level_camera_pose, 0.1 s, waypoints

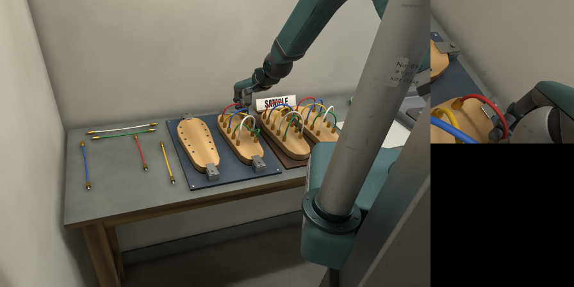R 120 553 892, 2 100 2, -51 -1 86, 0, tips 16 40 124, 21 52 124, 5 50 122. Base. Camera 612, 4 61 79, 100 -6 0
R530638473502600502449499586000t500500500i500500500m500500500 B500500500

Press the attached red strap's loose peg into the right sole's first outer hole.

R530640473502600502449500586000t498507498i500498499m500498499
